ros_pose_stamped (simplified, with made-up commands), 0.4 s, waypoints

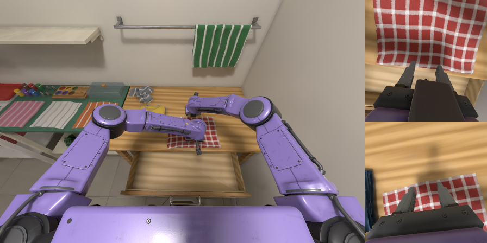R 674 -64 872, 45 0 -89, -1 -100 0, 55. L 469 -64 871, 24 0 -97, -4 -100 -1, 54. Base. Head 0 54. Camera 123 0 1548, 58 0 -81, 0 -100 0
right_pose: {position: {x: 0.6736, y: -0.0641, z: 0.8722}, orientation: {x: -0.973, y: 0.005, z: -0.230, w: 0.001}}
right_gripper: {position: 0.0546}
left_pose: {position: {x: 0.4686, y: -0.0637, z: 0.8709}, orientation: {x: -0.993, y: 0.018, z: -0.121, w: 0.000}}
left_gripper: {position: 0.0539}
base: {forward: 0.0000, left: 0.0000, turn_left: 0.000}
head: {pan: 0.001, tilt: 0.951}

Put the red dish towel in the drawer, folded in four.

right_pose: {position: {x: 0.6745, y: -0.0629, z: 0.8216}, orientation: {x: -0.973, y: 0.000, z: -0.230, w: 0.000}}
left_pose: {position: {x: 0.4733, y: -0.0687, z: 0.8201}, orientation: {x: -0.992, y: 0.000, z: -0.125, w: -0.002}}
head: {pan: 0.003, tilt: 0.950}
